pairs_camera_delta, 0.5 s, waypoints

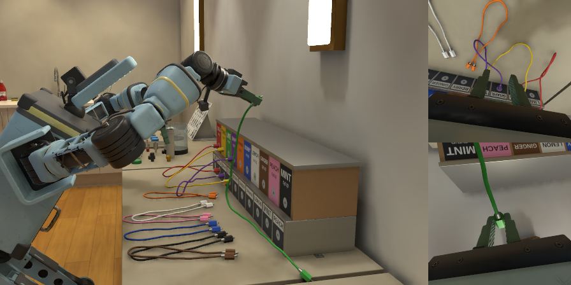R 117 -123 1245, 79 38 47, -45 -17 88, 19. L -203 -10 1821, 26 94 23, -21 -17 96, 38. Base. Camera 557, -1 -98 -19

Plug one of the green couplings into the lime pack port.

R: position x=-18 y=-21 z=+77 rotation rx=-0.8 ry=-0.5 rz=+1.6 grip=-19 | L: position x=+0 y=+0 z=+0 | base forward=+0 left=+0 turn_left=+0.0
